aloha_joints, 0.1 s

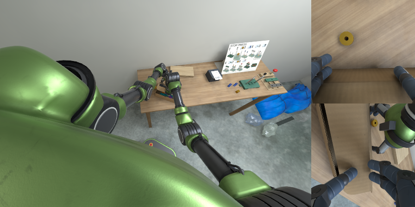R joints -40 30 71 3 -105 35, 585 151 176, 57 6 -82, 82 8 57, 17, tips 0 -18 146, 12 16 147, -12 16 147. L joints 8 38 36 44 -73 65, 711 227 58, 23 -1 -97, 0 -100 1, 104, tips 0 61 146, 12 -60 147, -12 -60 147. Torso joints 735. Base. Camera 90 32 919, 38 21 -90, 48 -88 0
[0.133, 0.669, 0.627, 0.768, -1.278, 1.127, 0.83, 0.000, 0.061, 0.146, 0.012, -0.060, 0.147, -0.012, -0.060, 0.147, -0.699, 0.527, 1.239, 0.052, -1.835, 0.608, 0.14, 0.000, -0.018, 0.146, 0.012, 0.016, 0.147, -0.012, 0.016, 0.147, 0.735, 0.000, 0.000, 0.000]

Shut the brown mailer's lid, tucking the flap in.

[0.133, 0.670, 0.625, 0.769, -1.279, 1.125, 0.83, 0.000, 0.061, 0.145, 0.012, -0.060, 0.147, -0.012, -0.061, 0.147, -0.697, 0.532, 1.210, 0.051, -1.811, 0.604, 0.17, 0.000, -0.020, 0.146, 0.012, 0.018, 0.147, -0.012, 0.018, 0.147, 0.735, 0.000, 0.000, 0.000]
